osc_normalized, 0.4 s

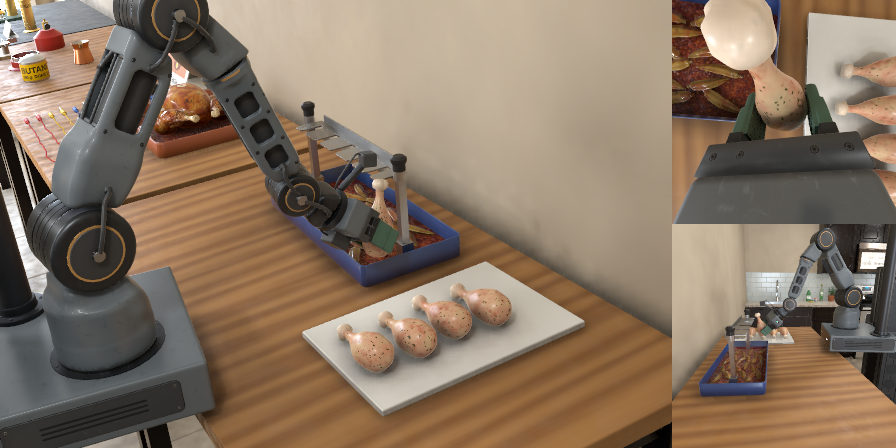R 510 110 99, 72 9 -69, 31 -93 20, 49. Base. Camera 91 -1060 734, 26 86 -44, 94 -33 -10

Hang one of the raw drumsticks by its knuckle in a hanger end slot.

[-0.179, 0.303, -0.008, 0.267, -0.259, -0.212, 0.03, 0.000, 0.000, 0.000]
